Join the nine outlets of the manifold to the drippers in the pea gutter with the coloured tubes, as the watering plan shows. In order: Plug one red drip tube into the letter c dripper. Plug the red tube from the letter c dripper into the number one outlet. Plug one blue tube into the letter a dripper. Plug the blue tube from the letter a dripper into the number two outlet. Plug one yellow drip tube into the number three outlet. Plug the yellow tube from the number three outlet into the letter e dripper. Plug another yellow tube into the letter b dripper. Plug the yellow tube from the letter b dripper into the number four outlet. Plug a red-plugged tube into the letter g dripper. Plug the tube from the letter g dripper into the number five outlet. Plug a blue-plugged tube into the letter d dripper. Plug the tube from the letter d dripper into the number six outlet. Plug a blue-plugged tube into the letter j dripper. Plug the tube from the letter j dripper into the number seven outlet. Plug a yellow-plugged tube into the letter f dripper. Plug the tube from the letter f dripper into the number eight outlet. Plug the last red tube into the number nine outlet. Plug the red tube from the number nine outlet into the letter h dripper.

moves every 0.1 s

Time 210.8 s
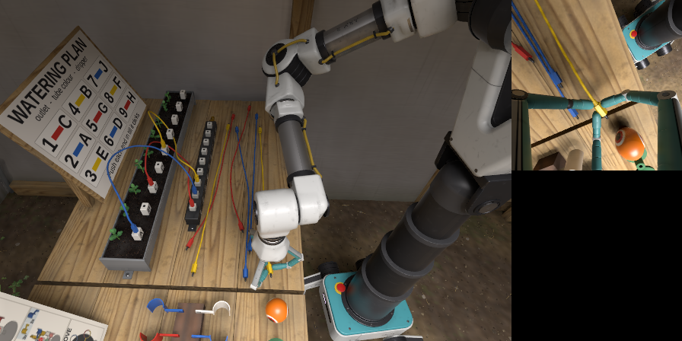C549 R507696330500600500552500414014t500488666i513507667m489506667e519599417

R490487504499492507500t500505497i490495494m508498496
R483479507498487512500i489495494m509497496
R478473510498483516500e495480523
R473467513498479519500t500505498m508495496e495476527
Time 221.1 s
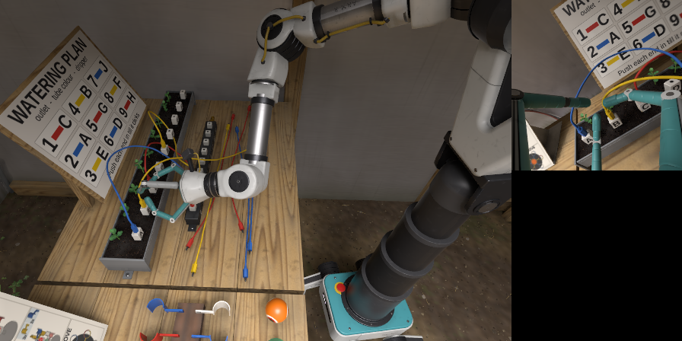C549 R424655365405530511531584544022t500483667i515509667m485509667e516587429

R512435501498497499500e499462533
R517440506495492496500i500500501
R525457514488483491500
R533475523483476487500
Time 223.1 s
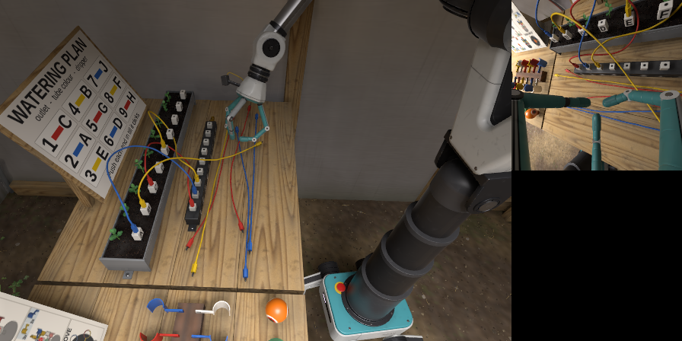C549 R483663415466584458539553575023t500482668i515509668m484509667e567548486

R528540560523495485500
R527540558523495484500
R526539556523495484500
R524539552522495485500
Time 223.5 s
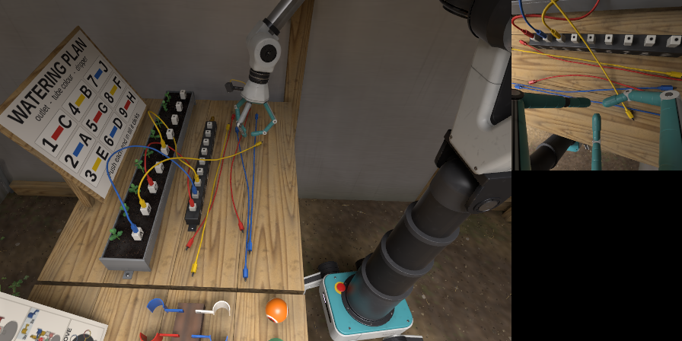C549 R493677435483596478541527587023t500482668i515509668m484509667e563547485

R521538545520496486500
R518537537518496488500
R514534527515497490500e485525491
R511529520512497492500e500539497
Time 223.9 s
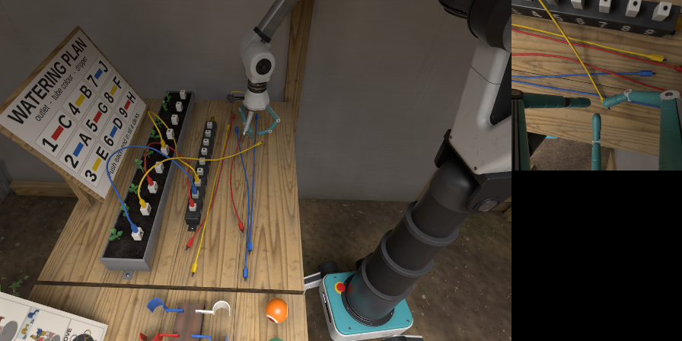C549 R498688447495600494539508592023t500482668i515509668m484509667e554548481

R508520513
R506511510505499497500
hold
hold
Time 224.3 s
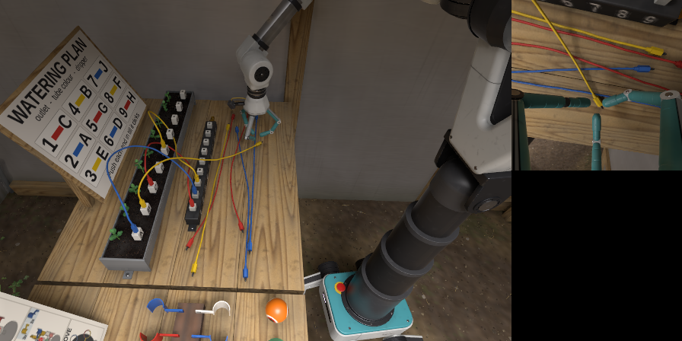C549 R500693451500600500538500593023t500482668i515509668m484509667e556557481

hold
R502498498500500500500
R504500499t500497500i503501500m498501500
R512512502500498500500i503502500m497502500
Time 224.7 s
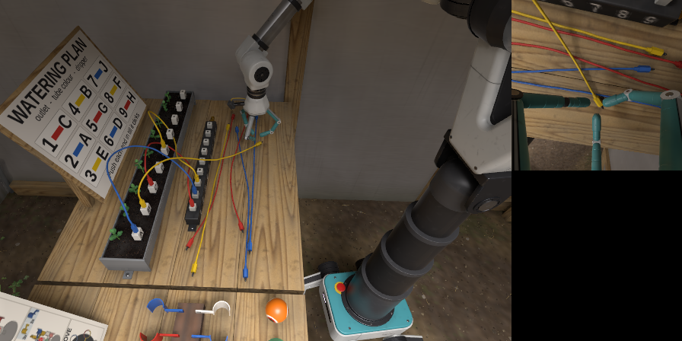C549 R501693451500600500538500593026t500480668i517510668m483510667e556557481

R521525506500497500500
R521530506500497500500t500499500
R514527504
R506519501
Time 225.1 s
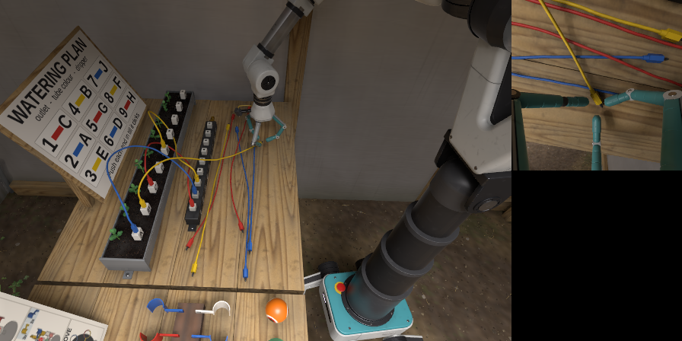C549 R506702453500600500535500594030t500479668i518511668m481511667e555560481

R502512498e498511497
R498506496
R496502493
R493500491
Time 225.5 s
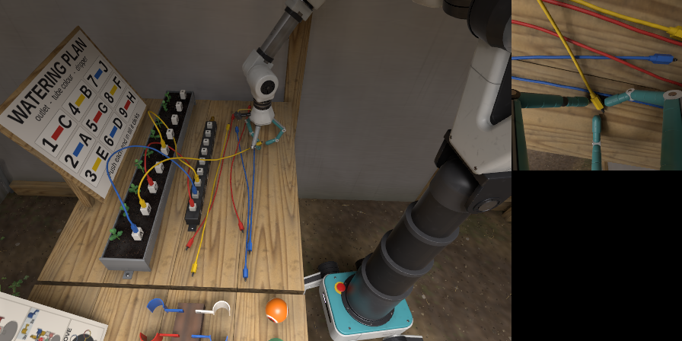C549 R505705452500600500535500594030t500479668i518511668m481511667e554562480

R492499490
Ri501499500
R497499496t500503500i498498500m502499500
R499501498t500502499i499498499m502499499
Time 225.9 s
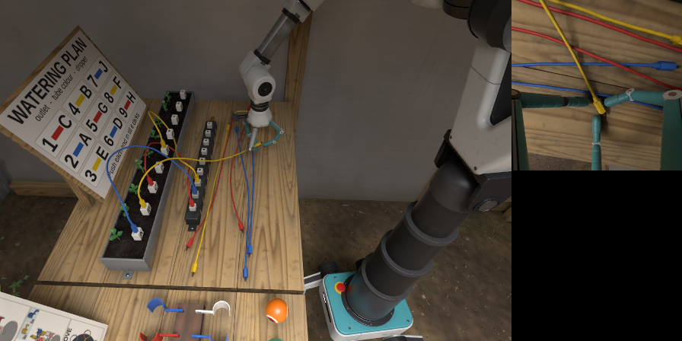C549 R503705450500600500535500594028t500480668i517511667m482510667e552563478

R499504499t500504498i495497498m505497498
Rt500501500i500499500m500500501
Rt500502499i498498500m502499499
Rt500503500i497497500m503498499
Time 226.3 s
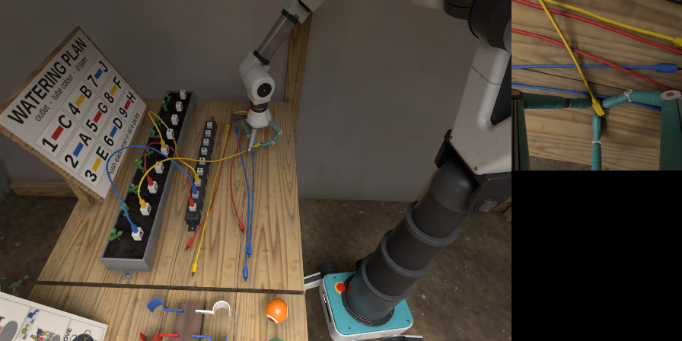C549 R503706450500600500535500594021t500484665i515509666m485509666e552564478

hold
Rm503498499
Rt500502500i497498499
R503497500m503499499
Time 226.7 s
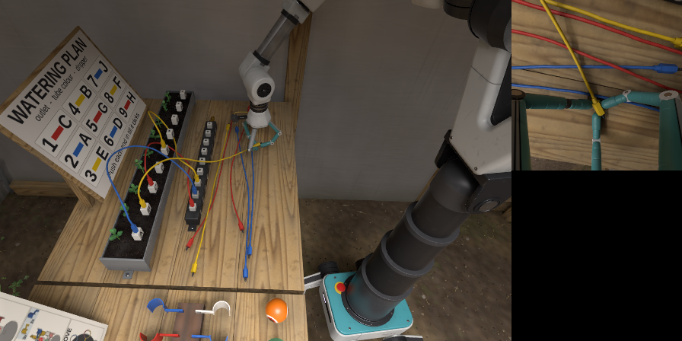C549 R502706450500600500535500594017t500486665i513508666m487507665e552564478

R503493499t500502500
R503487499
R501481499t500501501i498499500m501500501
R501476499
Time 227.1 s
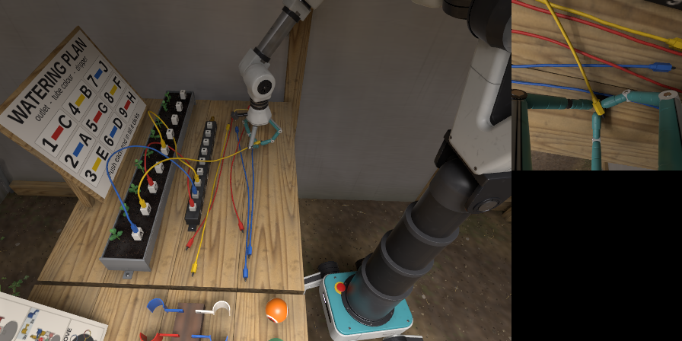C549 R503702450500600500535500594016t500487666i513508667m487507666e553562479

R501473499
R502479499
hold
R502494499
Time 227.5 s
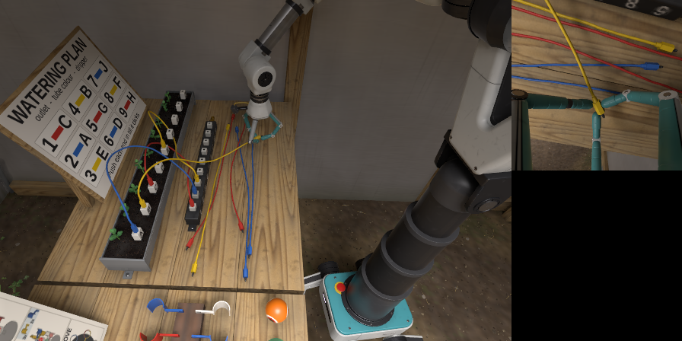C549 R503697450500600500535500594016t500487666i514508667m487507666e556559481

hold
hold
hold
R501506499
R501514499
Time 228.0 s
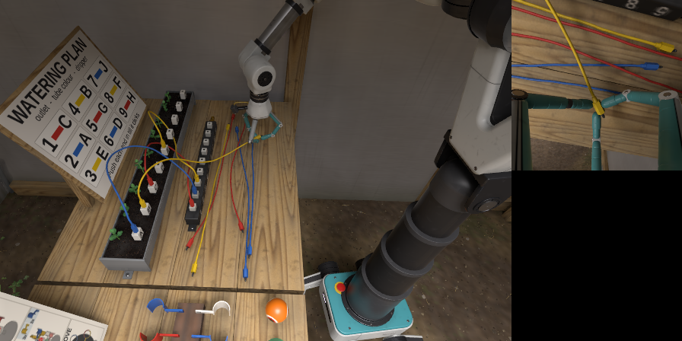C549 R503697450500600500535500594016t500487666i514508667m487507666e556559481

R501521499
R501522499
R501518499
R501513499
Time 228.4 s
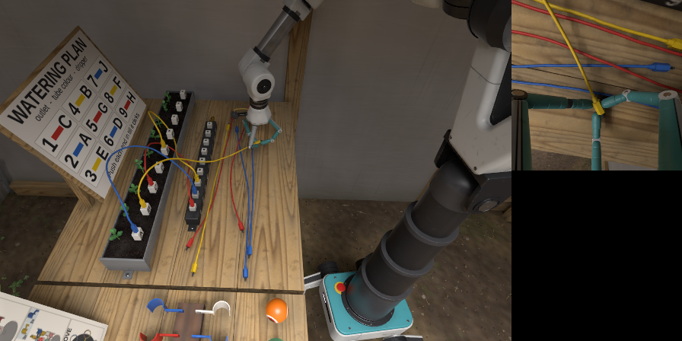C549 R503703450500600500535500594016t500487666i514508667m487507666e553563479

R501507499i499500500m501500500
Rt500499500i501500500m499500500
Rt500498500i501501500m499501500
Rt500497500i502501500m498501500
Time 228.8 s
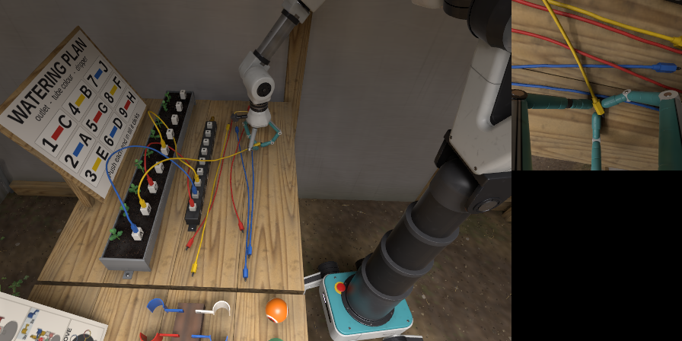C549 R503705450500600500535500594017t500486666i514508667m486507667e552564478

Rt500497500i503502500m498502500
Rt500496500i504502500m497502500
Rt500496501
Rt500496501
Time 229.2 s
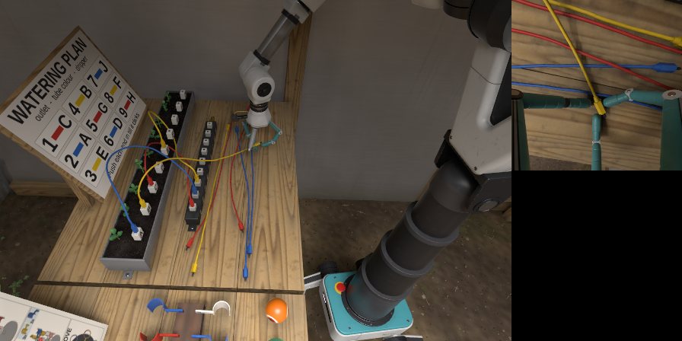C549 R503706450500600500535500594025t500482666i517510667m484509667e552564478

hold
Ri499500500
R502498499
R502497499t500499501
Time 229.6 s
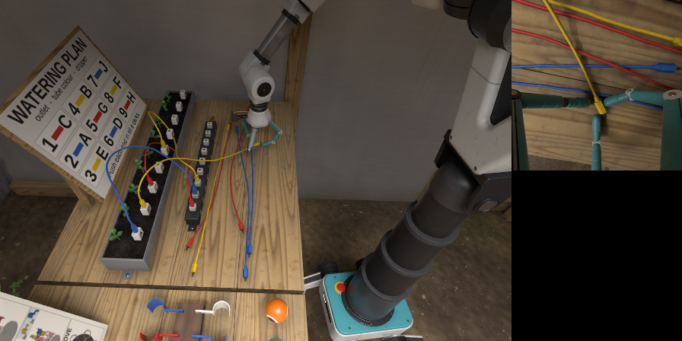C549 R503705450500600500535500594026t500481666i517510667m483510667e552564478

R501496498
hold
hold
R501498499
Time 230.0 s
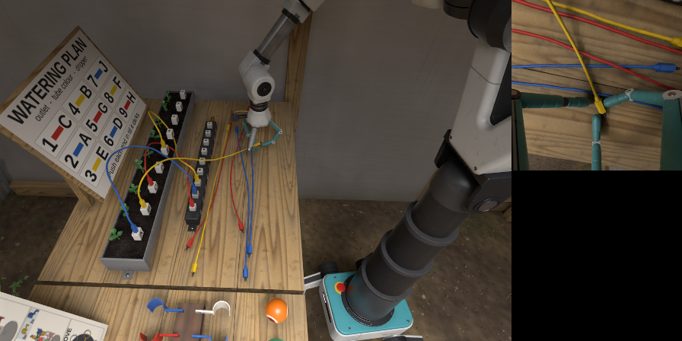C549 R503705450500600500535500594027t500480667i517510667m483510667e552563478

Ri501500501m499501501
hold
Rt500502501i498499501m501499501
R500499499500504500500t500502499i498499499m503498499
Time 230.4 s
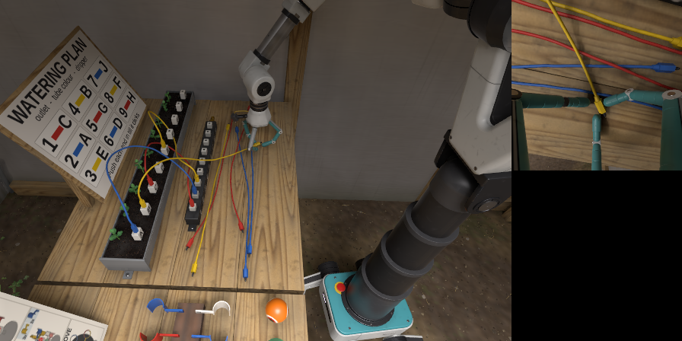C549 R503705450500600500535500594026t500481668i517510668m483510668e552563478

R498499499500508500500t500502500i498499500m502499500
R497500499500510500500
R498500499500509500500
R499502499
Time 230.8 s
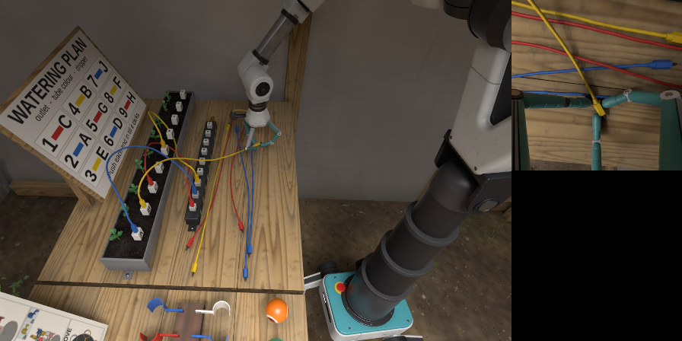C549 R502705450500600500544500590022t500482667i515509667m485509668e552564478

R500504499
hold
Rt500499501i502500502
Rt500503501i497498501m504497500
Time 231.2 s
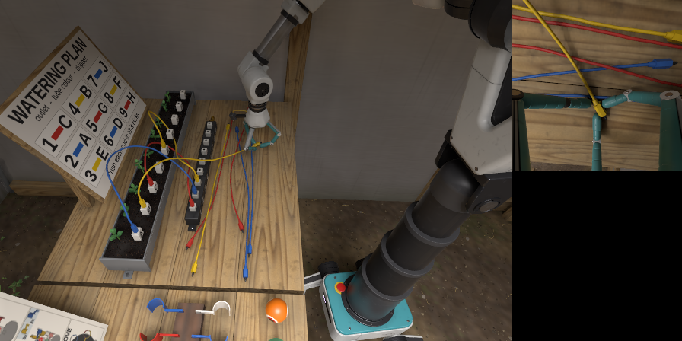C549 R501706450500600500545500589021t500484666i514509667m485509667e552564478

hold
Rt500503502i496497501
Rt500503502i501500501m499501501
Rt500500501
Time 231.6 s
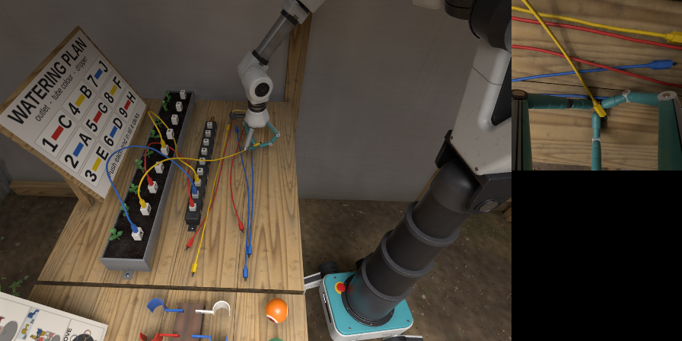C549 R501705450500600500545500589016t500488667i513509668m487507667e552564478

Rt500501500i497497499m504498499
Rt500502498i495495497m506497497
hold
R503500500
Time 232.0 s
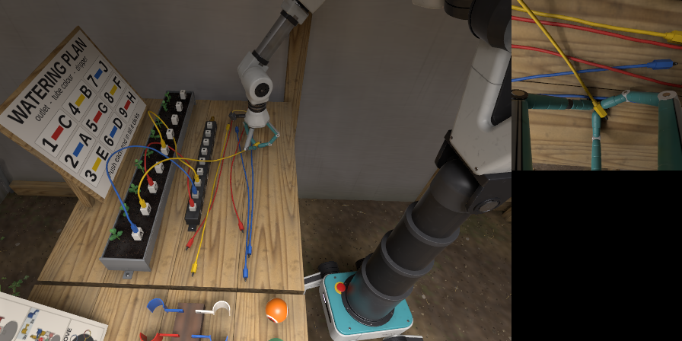C549 R501706450500600500545500589012t500488665i513507666m490505666e552564478

R502496499t500502500i495497499
R502490499
R502485499
R502478499
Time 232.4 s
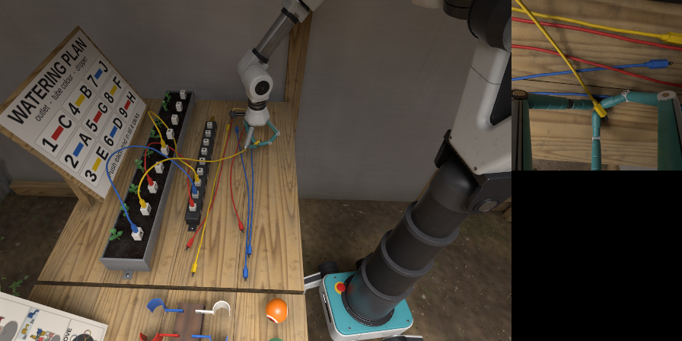C549 R501703450500600500545500589012t500488666i512507667m490505666e552563478

R502474498
R501475499
hold
hold
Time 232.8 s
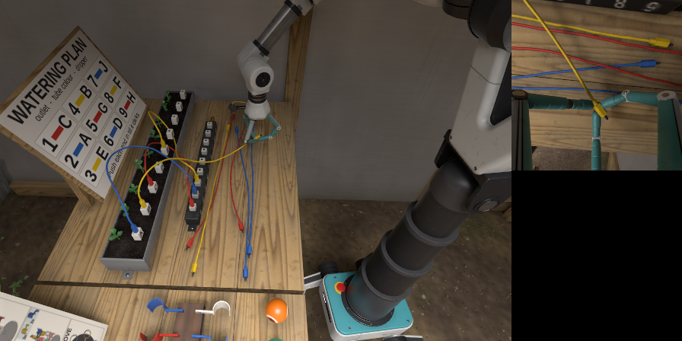C549 R501697450500600500545500589012t500488666i512507667m490505666e556560481

R501496499
hold
hold
hold
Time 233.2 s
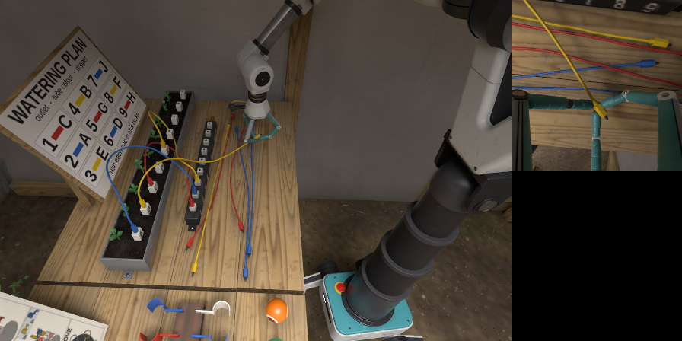C549 R501697450500600500545500589012t500488666i512507667m490505666e556560481

hold
hold
hold
hold
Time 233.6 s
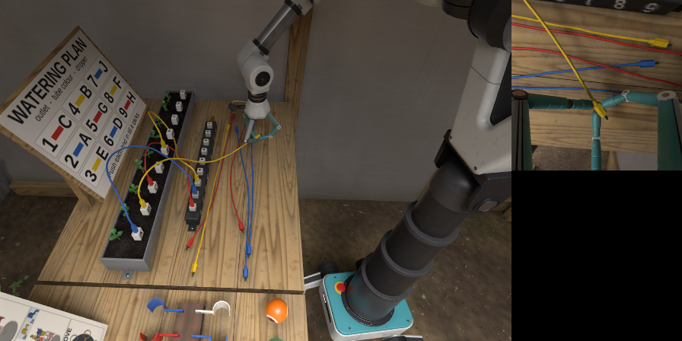C549 R501697450500600500545500589012t500488666i512507667m490505666e556560481

hold
hold
hold
hold
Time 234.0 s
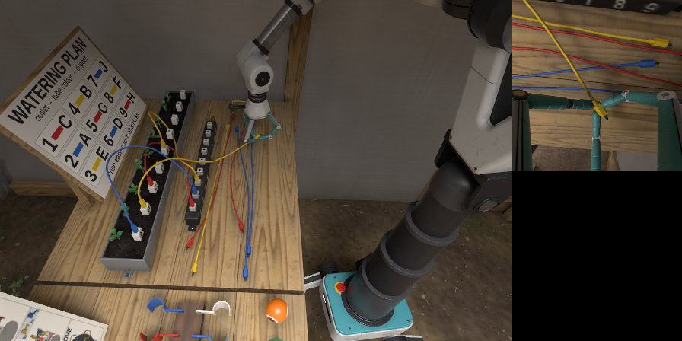C549 R501697450500600500545500589012t500488666i512507667m490505666e556560481

hold
hold
hold
hold
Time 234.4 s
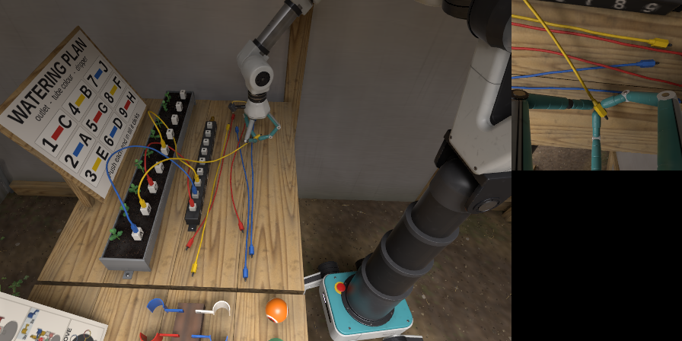C549 R501697450500600500545500589012t500488666i512507667m490505666e556560481

hold
hold
hold
hold
Rt500505498i492495496m506497498
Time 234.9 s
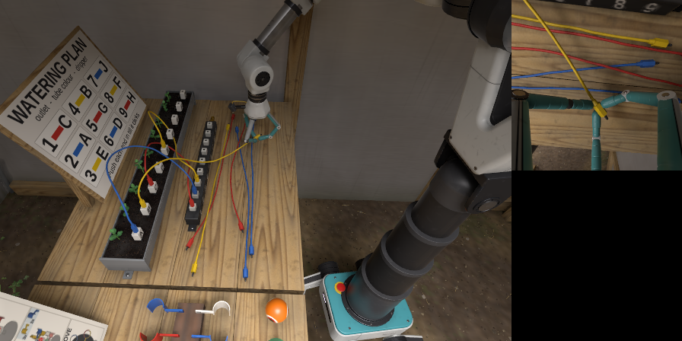C549 R501697450500600500545500589012t500488666i512507667m490505666e556560481

Rt500506497i490494495m508496497e504505501
Re508509502
Ri490494494e512513503
Rm506499497e513514503
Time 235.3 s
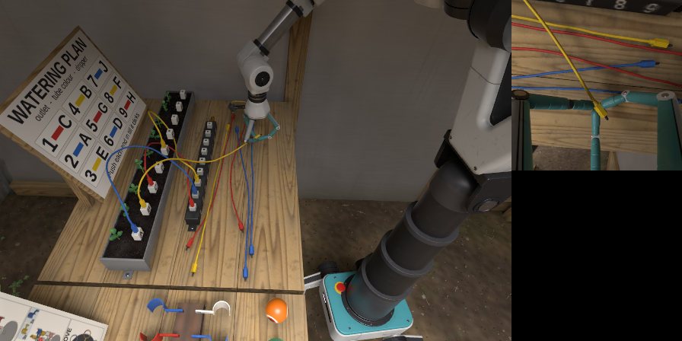C549 R501697450500600500545500589009t500489665i512508667m492503665e558562481

Ri491493494e514514503
Rm506500497e512514502
Re513514502
Re511514501
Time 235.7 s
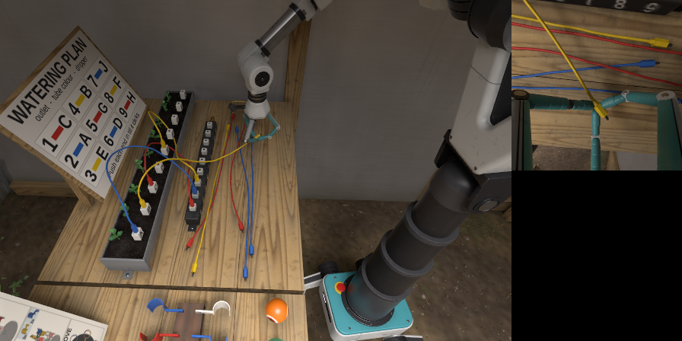C549 R501697450500600500545500589009t500490665i512507667m492503665e562566482

Re512514501
Re512514501
Re511515500
Re512515500
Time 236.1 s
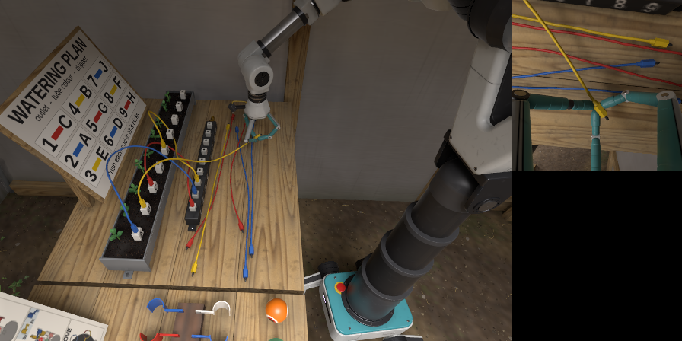C549 R501696450500600500545500589009t500490665i512507667m492503665e565570482

Re513515500
R502499498e513516499
Re513516499
Ri491492494m506501498e514518498
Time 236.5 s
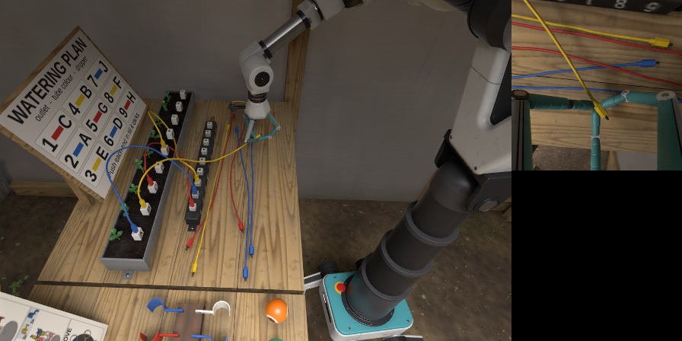C549 R501697450500600500545500589009t500490665i512507667m492503665e569575482

Re514520497
Re515521496
Rt500506498i489494495m507497497e516523495
Re517524494
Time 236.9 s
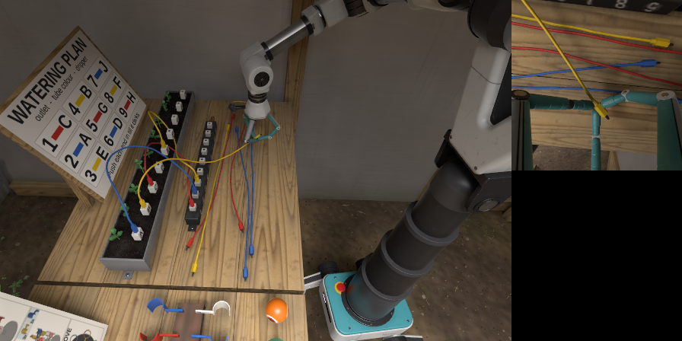C549 R501697450500600500545500589009t500490665i512507668m492503665e573581481

Re518526493
Re518528491
R501498499500500501500e520529490
R500492498497502505500e523516496
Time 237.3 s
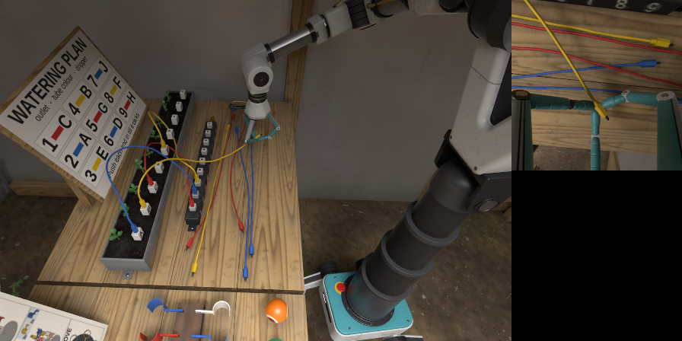C549 R501696450500600499545501589008t500491666i512508668m493502665e579589479

R498484497494505511500e530502504
R495474496490508518500e538483514
R492466493486511524500e544472518
R490459490483512527500e553474515
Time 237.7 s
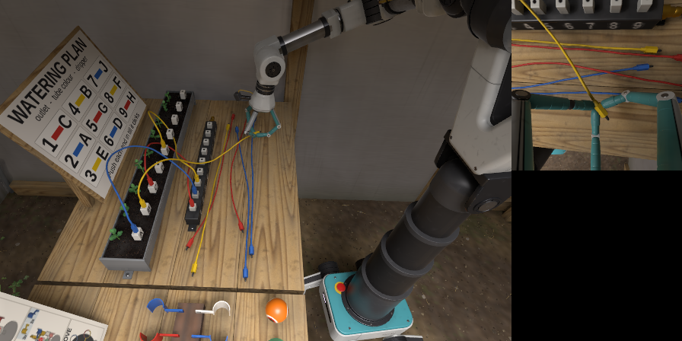C549 R498689448481598490551519584008t500491666i512508668m493502665e589587481

R488455488481513529500e564494502
R486448488481513530500e570511491
R485442489481514530500e571521482
R484435489482514529500e565524477
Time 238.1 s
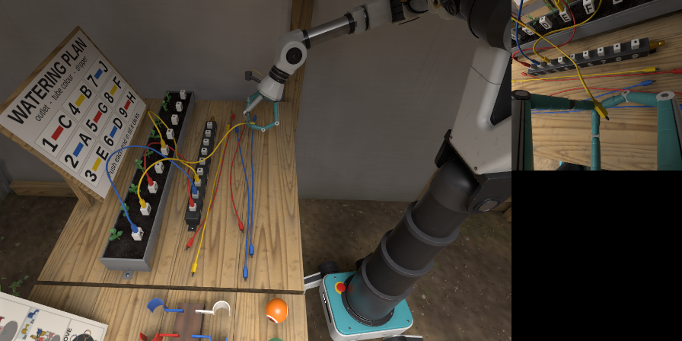C549 R492675443453585477551547572008t500491666i512508668m493502665e609586481

R483431488482514528500
R481429485482513527500
R478429483482512527500
R472433478482511526500
